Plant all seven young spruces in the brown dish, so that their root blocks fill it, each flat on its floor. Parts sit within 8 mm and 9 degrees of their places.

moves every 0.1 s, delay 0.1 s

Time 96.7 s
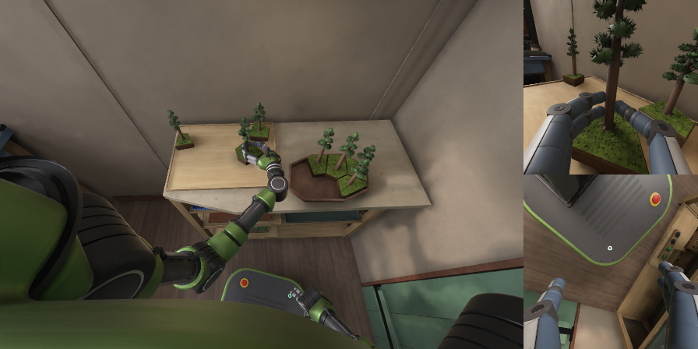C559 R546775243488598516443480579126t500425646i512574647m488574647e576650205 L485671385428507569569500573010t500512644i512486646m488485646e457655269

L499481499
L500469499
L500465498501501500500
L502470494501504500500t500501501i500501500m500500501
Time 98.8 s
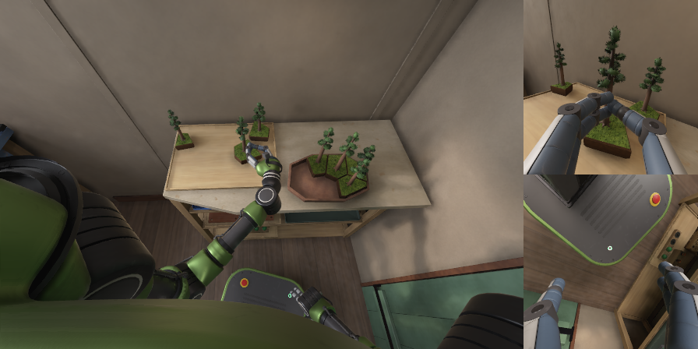C559 R546775243488598516443480579126t500425646i512574647m488574647e576650205 L490659375447506584585499553000t500504645i512496646m488495646e445656255

Li500502499m500502499
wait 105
L499505499499499500500m500501500
L499511498499498500500t500506500i500495500m500495500
L499518498499497500500t500516501i500485501m500485501
L499521498499496500500t500520501i500483500m500483500
L498522499500496500500t500516500i500484500m500485500
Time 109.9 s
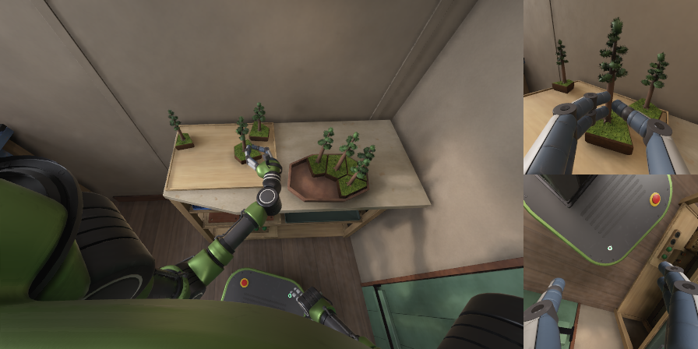C559 R546775243488598516443480579126t500425646i512574647m488574647e576650205 L489663374445507583583500556015t500517646i512485647m488485647e446656256

L498520501500496500500m500491500
L498517506500497500500
L497513509t500501500
L498508509
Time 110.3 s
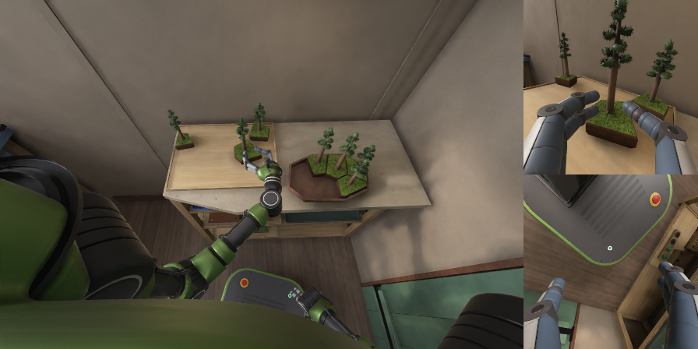C559 R546775243488598516443480579126t500425646i512574647m488574647e576650205 L489669375442507581581500558033t500525645i512476647m488476647e448656258

L498504505500499500500
L499501502
hold
hold
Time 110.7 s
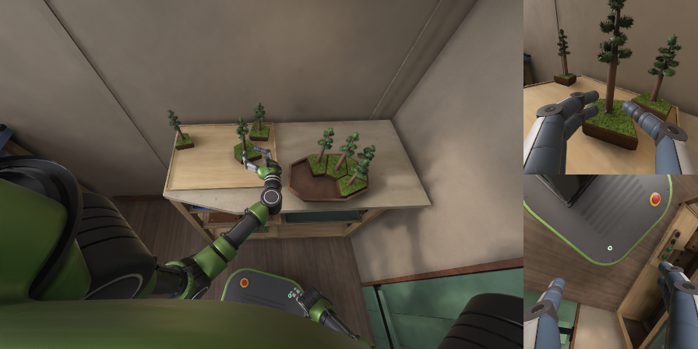C559 R546775243488598516443480579126t500425646i512574647m488574647e576650205 L489670377441507580581500559033t500526645i512475647m488476647e449656259

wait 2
L494500507
L488501514
L483502521
L481502523
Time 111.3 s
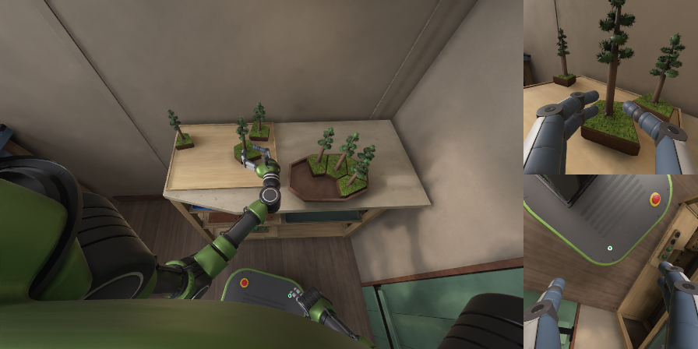C559 R546775243488598516443480579126t500425646i512574647m488574647e576650205 L486670380441507580581500559033t500526645i512475647m488476647e449656260

L484501520
L488500514
L493500508
L497500503
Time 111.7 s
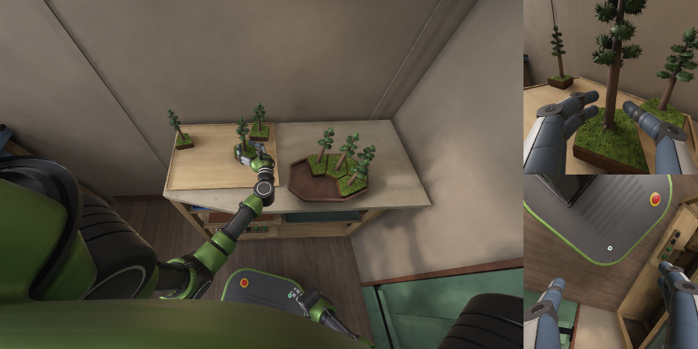C559 R546775243488598516443480579126t500425646i512574647m488574647e576650205 L482671386441507580581500559033t500526645i512475647m488476647e450656261

hold
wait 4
Lt500496500i500505500m500505500
hold
Lt500496500i500505500m500505500
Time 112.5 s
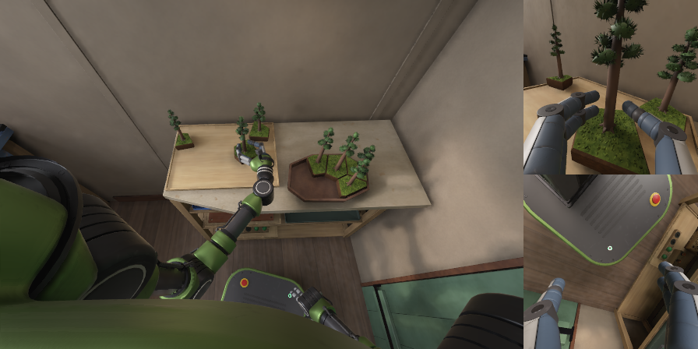C559 R546775243488598516443480579126t500425646i512574647m488574647e576650205 L482671386441507580581500559029t500524645i512477647m488478647e450656261

Lt500496500i500505500m500505500
Lt500496500i500505500m500505500
Lt500496500i500505500m500505500
Lt500496500i500505500m500505500
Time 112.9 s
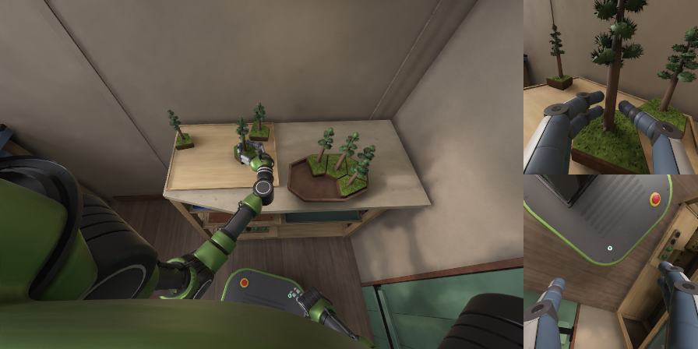C559 R546775243488598516443480579126t500425646i512574647m488574647e576650205 L482671386441507580581500559017t500518645i512484647m488484647e450656261

Lt500496500i500505500m500502500
Lt500496501i500505500m500500499
Lt500501500i500501499m500502499
Lt500494498i500505498m500507498
Lt500488494i500510495m500512496
Lt500484492i500514494m500514494
Lm500514495
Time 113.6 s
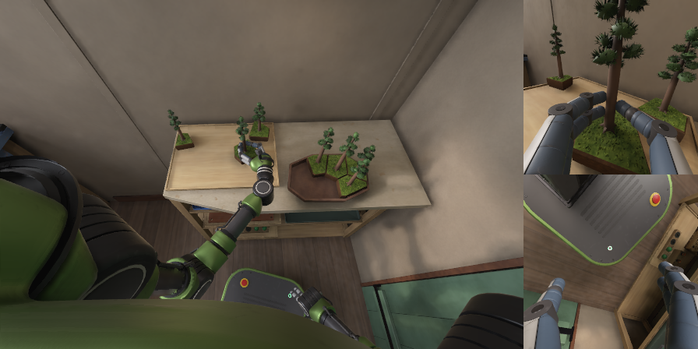C559 R546775243488598516443480579126t500425646i512574647m488574647e576650205 L482671386441507580581500559011t500514645i512487646m488486646e450656261

hold
Lt500486494
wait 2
L500490499
L500481499
L500470499t500488496i500511496m500512496
L500464498t500487494i500512495m500514494
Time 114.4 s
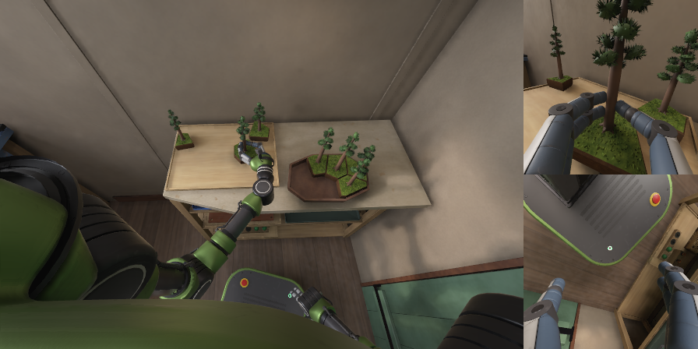C559 R546775243488598516443480579126t500425646i512574647m488574647e576650205 L482669386441507580581500559010t500514644i512488646m488486647e450656261

L502468492501503500500t500486494
L505476485501507500500m500514494
L509487473502513500500
L513495462503518500500
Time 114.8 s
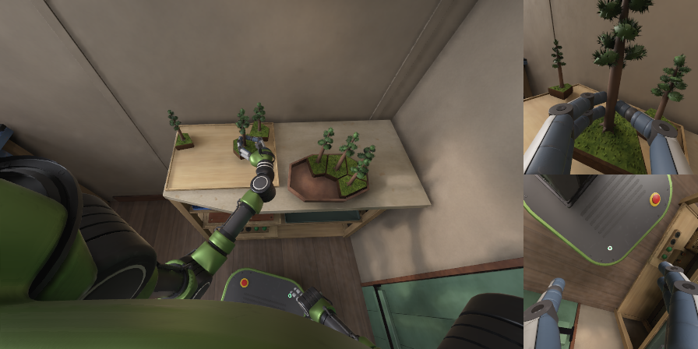C559 R546775243488598516443480579126t500425646i512574647m488574647e576650205 L483659384444507583583500556010t500514644i512488646m488487647e447656257

L516499454503522499500
L517501450504525499500
L518500451504526499500
L519500453503527499500
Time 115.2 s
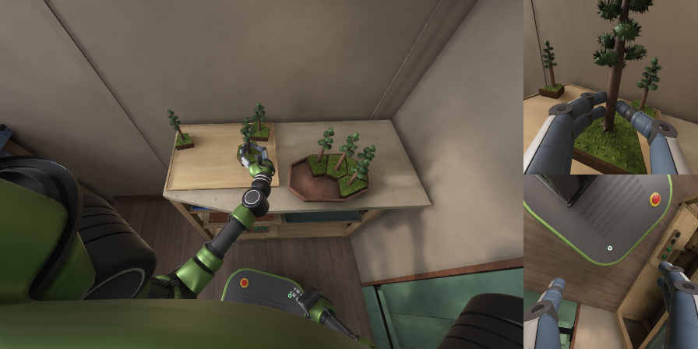C559 R546775243488598516443480579126t500425646i512574647m488574647e576650205 L488659371464505593593498536010t500514644i512488646m488487647e436654244

L521500457503527500500
L523499462502527500500
L526499468501527500500
L528499474500527501500
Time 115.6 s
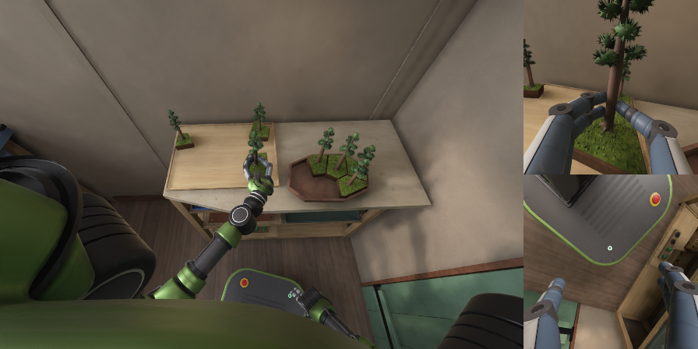C559 R546775243488598516443480579126t500425646i512574647m488574647e576650205 L496659358492502600600496509010t500514644i512488646m488487647e428651233

L530500480499527502500
L532501484498527503500
L534502488498527502500
L535502491498527502500
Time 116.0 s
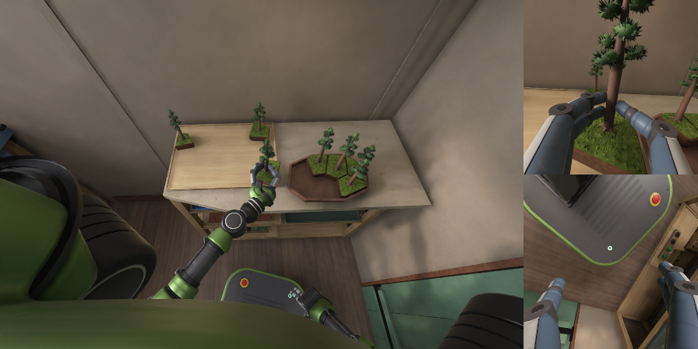C559 R546775243488598516443480579126t500425646i512574647m488574647e576650206 L504659352516502599599498484010t500514644i512488646m488487647e428650230

L536501494498527502500
L536499495499527502500
L537498497499527502500
L536499497499528502500
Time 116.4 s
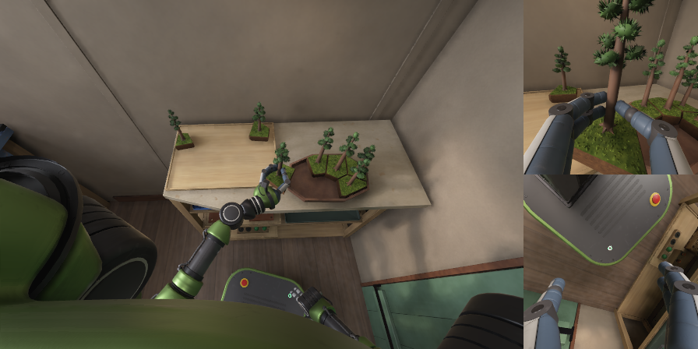C559 R546775243488598516443480579126t500425646i512574647m488574647e576650206 L517660349546505589589499454010t500514644i512488646m488487647e435652234

L536499498499528501500
L536499499499528501500
L536499499499527501500
L536499499500527501500
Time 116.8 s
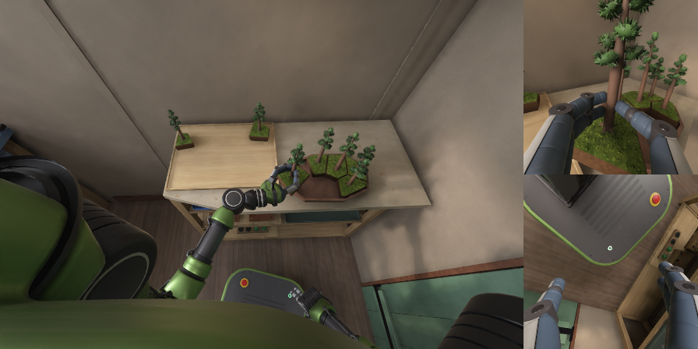C559 R546775243488598516443480579126t500425646i512574647m488574647e576650205 L529660348570507571572500430010t500514644i512488646m488487647e442655245

L536499499500527500500
L535499499500527500500
L535499499500528500500
L535499499500528500500
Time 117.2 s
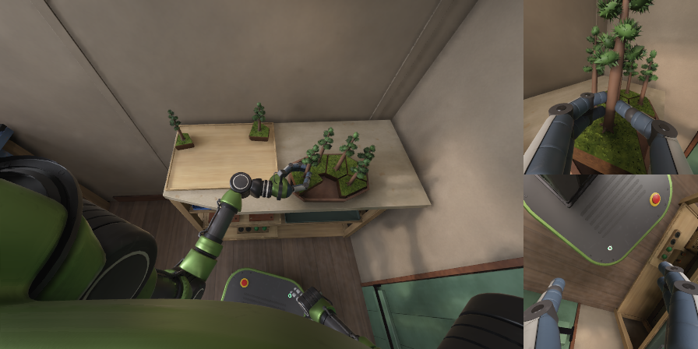C559 R546775243488598516443480579126t500425646i512574647m488574647e576650205 L539660348585507552552500415010t500514644i512488646m488487647e447656255

L535499499500528500500
L535499499500527500500
L532498498500525500500
L528498498500522500500
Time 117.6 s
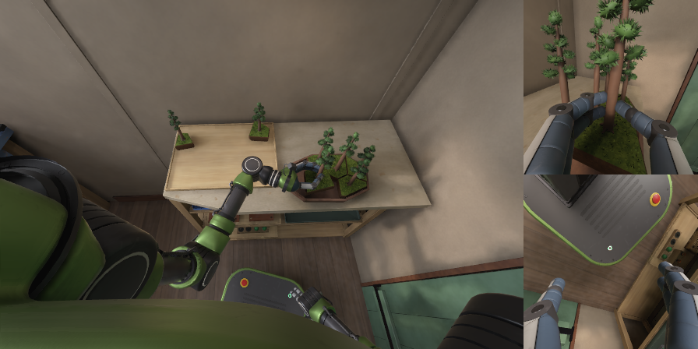C559 R546775243488598516443480579126t500425646i512574647m488574647e576650205 L552660347597507522522500402010t500514644i512488646m488487647e457654276

L522498498500517500500
L515498498500513500500
L509498498
hold
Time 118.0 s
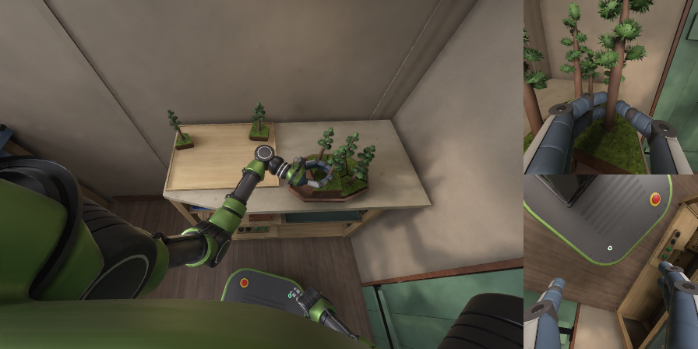C559 R546775243488598516443480579126t500425646i512574647m488574647e576650205 L558660346600507505505500400010t500514644i512488646m488487647e462652284

L501498499
hold
hold
hold
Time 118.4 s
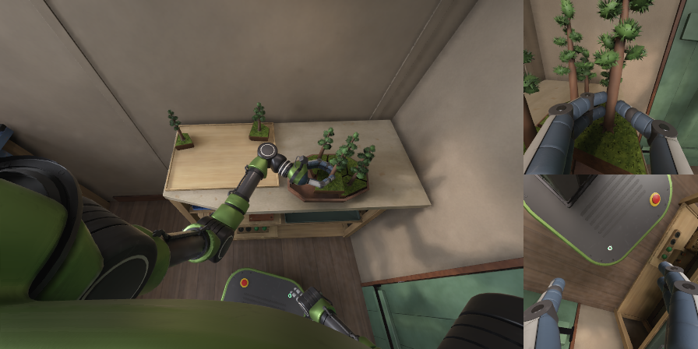C559 R546775243488598516443480579126t500425646i512574647m488574647e576650205 L560660346600507501501500400010t500514644i512488646m488487647e463651286

hold
L499499499498499501500
L498499498497498502500
L498501498
L498503498
L499507499
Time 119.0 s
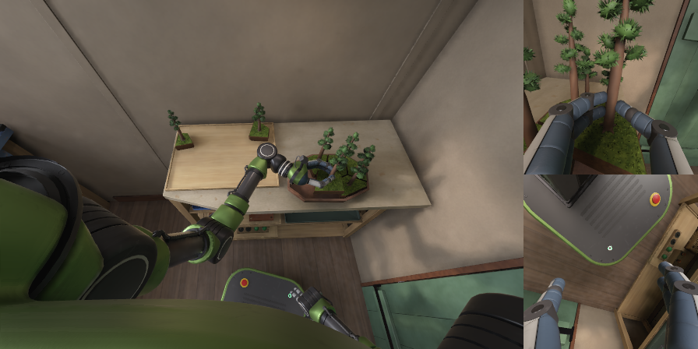C559 R546775243488598516443480579126t500425646i512574647m488574647e576650205 L559660346600509503503498400010t500514644i512488646m488487647e463651286

L499511499
L499514500
L499517499
L499517499
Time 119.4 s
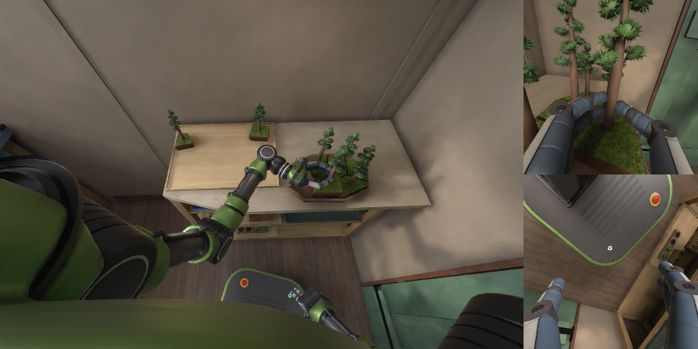C559 R546775243488598516443480579126t500425646i512574647m488574647e576650205 L559663346600509503503497400010t500514644i512488646m488487647e463651286

L499517499
L499514499
L499511499
hold
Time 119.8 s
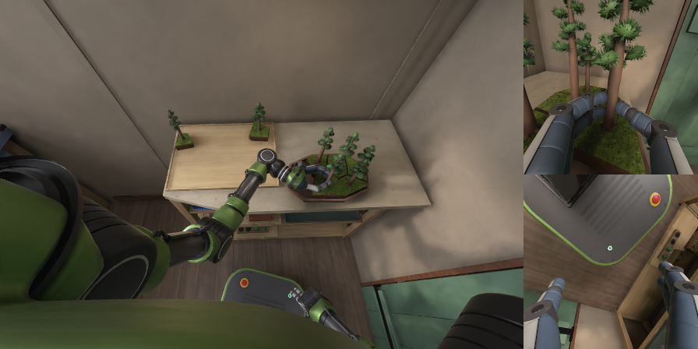C559 R546775243488598516443480579126t500425646i512574647m488574647e576650205 L559669346600509503503497400010t500514644i512488646m488487647e463651286

hold
hold
L499500499
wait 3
Lt500493497i500506498m500508497
Lt500499500i500501500m500501500
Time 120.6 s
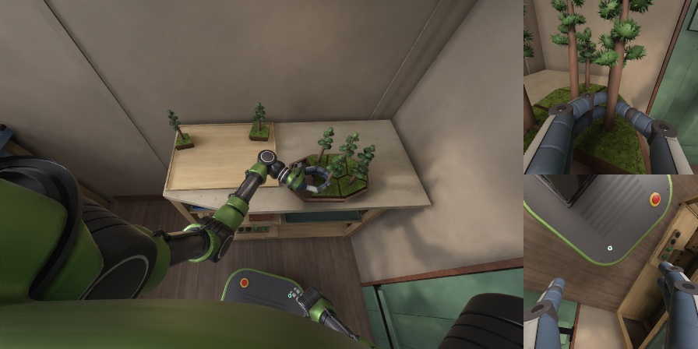C559 R546775243488598516443480579126t500425646i512574647m488574647e576650205 L559670346600509503503497400011t500515644i512487646m488486647e463651287

Lt500501500i500498500m500499500
Lt500502500i500497500m500497500
L500500499t500503500i500496500m500496500
Lt500509500i500491500m500491500
Lt500509501i500491500
Lt500506501
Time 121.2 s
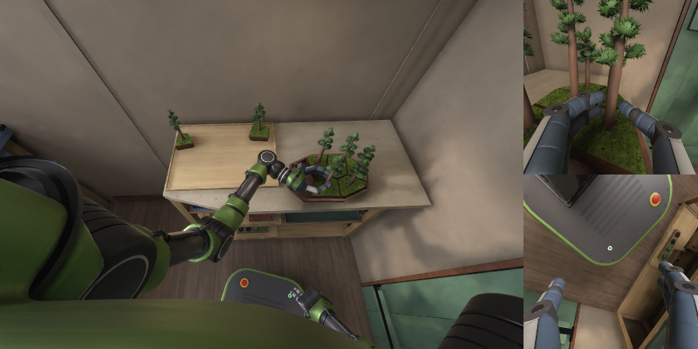C559 R546775243488598516443480579126t500425646i512574647m488574647e576650205 L559671346600509503503497400024t500521645i512481647m488480647e463651287

hold
Lt500501500
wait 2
L490499499
L481498499
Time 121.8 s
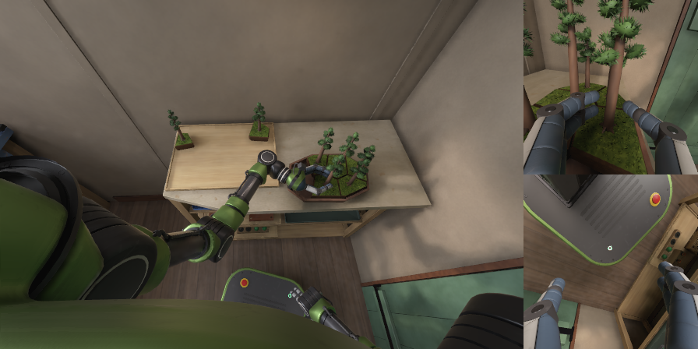C559 R546775243488598516443480579126t500425646i512574647m488574647e576650205 L559671346600509503503497400033t500526645i512476647m488476647e463651287

L469498501500498500500
L461498504500497500500
L450499509501493500500
L441500514501490499500
